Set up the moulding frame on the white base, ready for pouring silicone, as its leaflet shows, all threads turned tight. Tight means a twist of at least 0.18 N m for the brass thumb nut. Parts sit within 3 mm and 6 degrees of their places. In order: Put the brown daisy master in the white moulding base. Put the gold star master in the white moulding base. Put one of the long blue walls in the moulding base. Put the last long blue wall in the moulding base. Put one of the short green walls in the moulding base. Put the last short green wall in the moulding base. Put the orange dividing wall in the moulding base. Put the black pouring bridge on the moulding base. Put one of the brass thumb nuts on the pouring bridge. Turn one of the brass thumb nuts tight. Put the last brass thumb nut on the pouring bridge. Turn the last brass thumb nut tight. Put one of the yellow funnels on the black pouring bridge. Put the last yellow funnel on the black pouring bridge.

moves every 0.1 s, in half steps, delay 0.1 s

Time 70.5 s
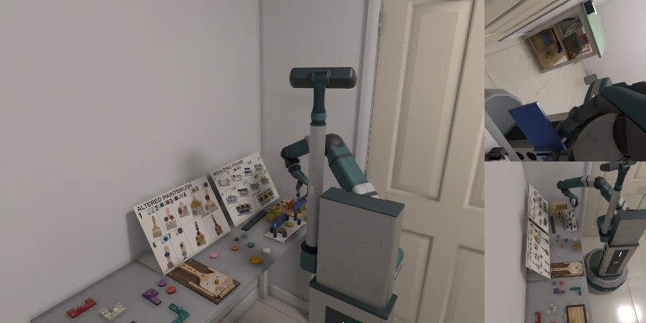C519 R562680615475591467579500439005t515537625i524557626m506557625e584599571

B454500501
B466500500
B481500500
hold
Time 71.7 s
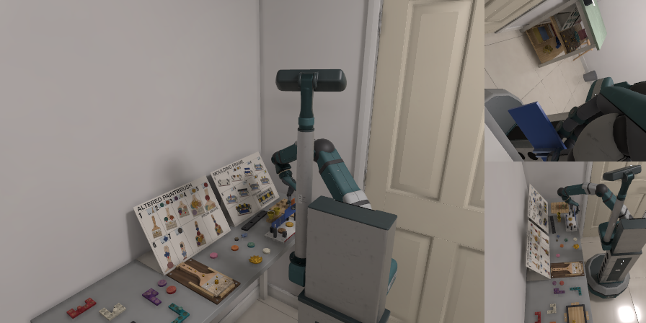C519 R553684604475591467579500438005t515537625i524557626m506557625e574601560

R507556507
R504550504
R501538501
R500520500
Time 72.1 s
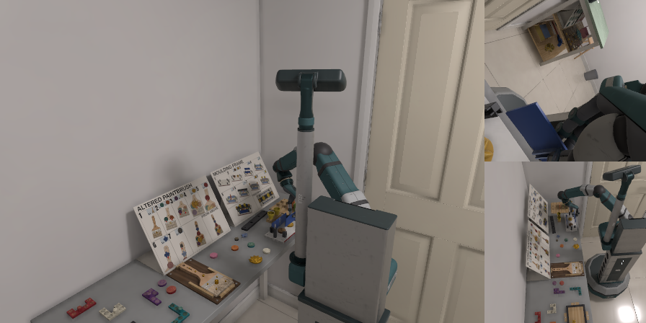C519 R554694605474591467578500438005t515537625i524556626m506557626e574605564

hold
hold
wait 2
R501502499496504496500
R501506499493506490500
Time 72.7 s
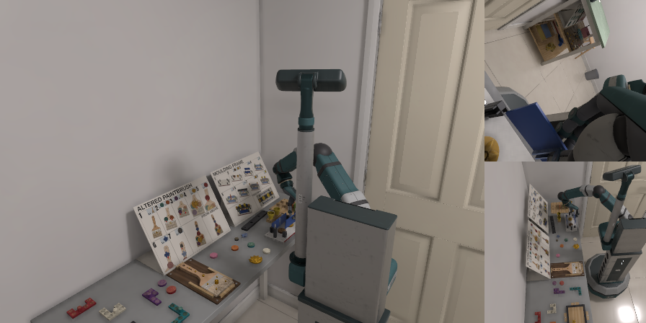C519 R554695605474591467578499438005t515537625i524556626m506557626e573606564

R501510501
R501510501
R501508499
R500508500
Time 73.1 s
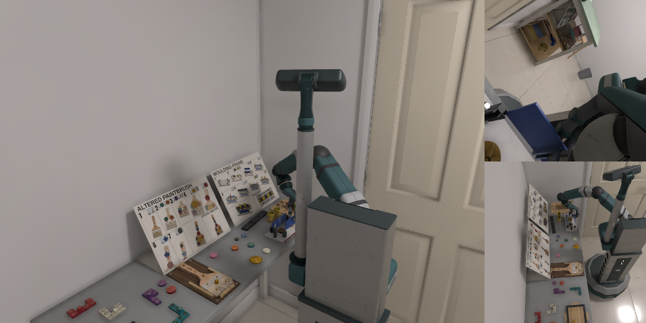C519 R555697605477591465576495436005t515537625i524556626m506557626e573609566

R500506500
R501504501
R503502503
R503502503501500501500
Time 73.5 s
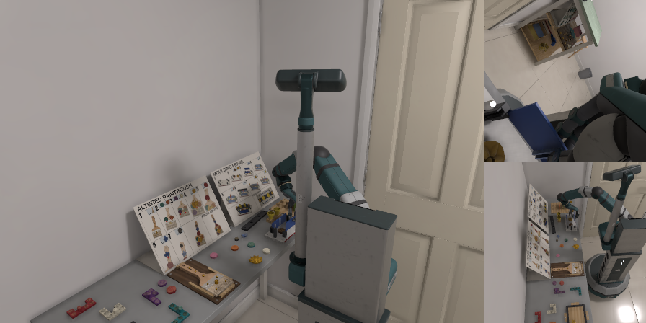C519 R555698605477591465576495436005t515537625i524556626m506557626e573610566

R501504501
R500506500
R500508500
R500510500t502508498
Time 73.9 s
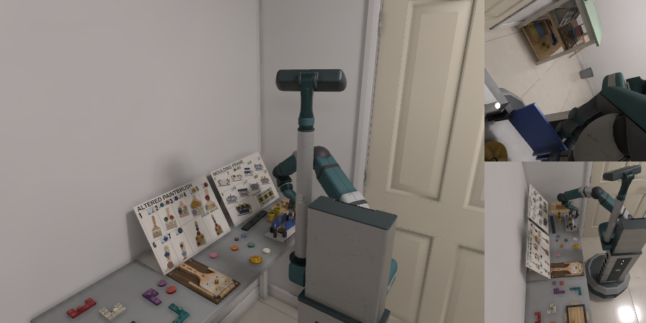C519 R555699606476591465577495436005t514537625i524556626m506557626e573610567

R499512499499500499500
R497514497
R499516499
R499516499
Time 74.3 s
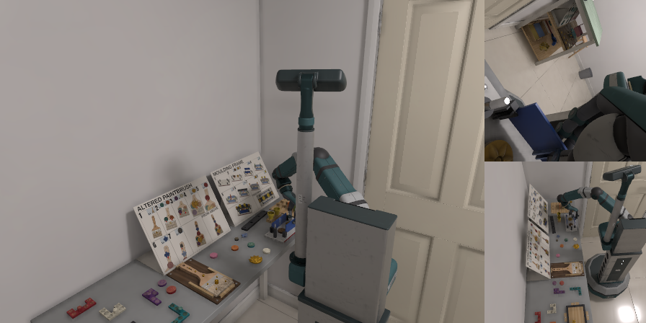C519 R554702605477591465577494436005t515537625i524556626m506557626e572612568

R499512499
R500508500
hold
hold
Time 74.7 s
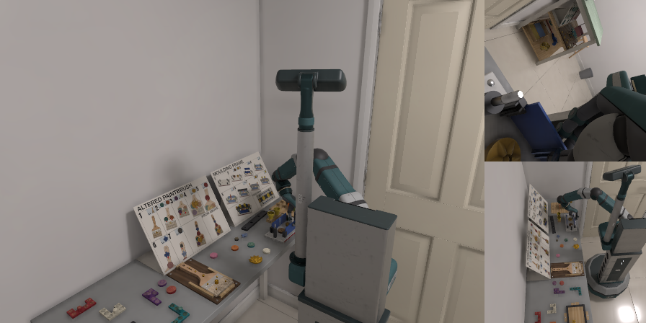C519 R554705605477591465577494436005t515537625i524556626m506557626e572612568

R500502500t501506498i499497499m500497499
Rt500502500i500499500m500499500
Rt500499500i500501500m500501500
Rt500497500i500503500m500503500
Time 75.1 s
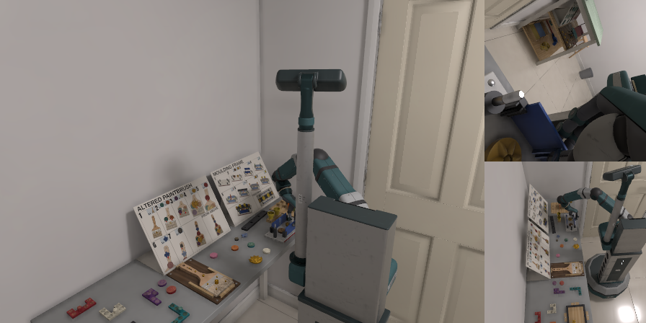C519 R554705605477591465577494436007t515536625i524557626m506558626e572613568

Rt500495500i500505500m500505500
Rt501492499i500509499m500508499
Rt501495499i500506499m500504499
Rm500502500
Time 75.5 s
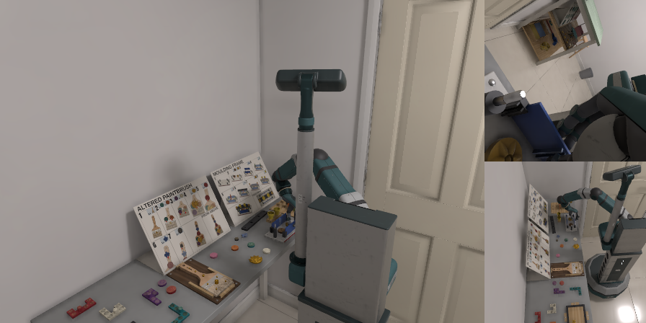C519 R554705605477591465577494436020t515529624i524564625m506565625e572613568

R500496500
R500482500
R500468500499498501500i500501500
R500468500501492510500t500504500i499499500m500498499
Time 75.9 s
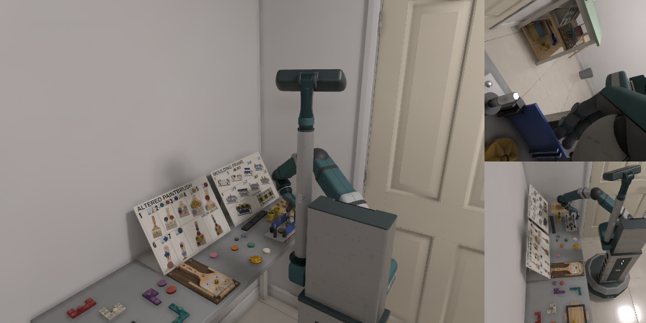C519 R554702605477591465577494436021t515529624i524565625m506565626e572612568

R500478500506484522500t500501501m500499500
R500484500510472534500t500502500i500499500m500498499
R498484504511460544500t500499500i500499500m500499500
R497486506513452547500
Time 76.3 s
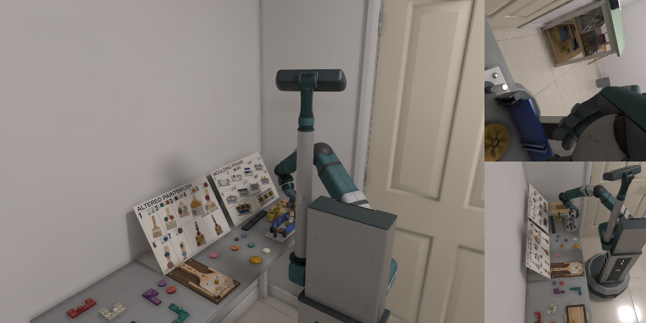C519 R553697606463585463587518454018t516531624i524564625m506563625e575603562

R494488505518448546500
R491490505521446543500m500501500
R490490507521444538500
R488490508521440535500
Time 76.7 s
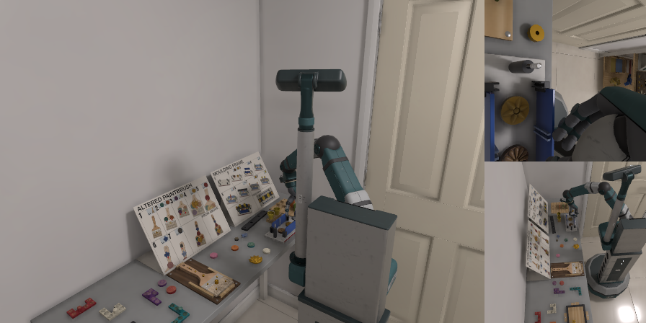C519 R551695607453577457586550495019t515530624i523564625m506563625e579594555

R488490508523438531500
R490490507526438528500
R488490505526438525500
R488488505526436520500
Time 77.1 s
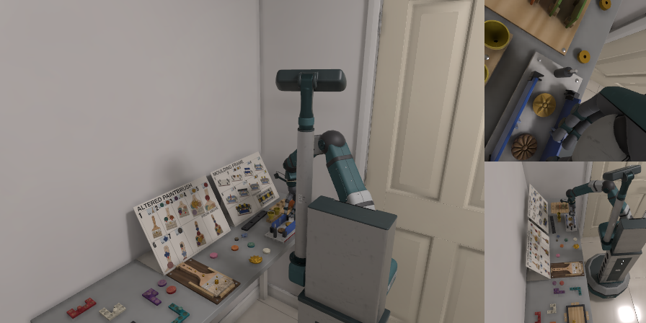C519 R549693608459576449565564542019t515530624i523564625m506564625e582588549

R487488507526436517500
R486488505529436514500
R487488504529436511500
R487490504531436507500
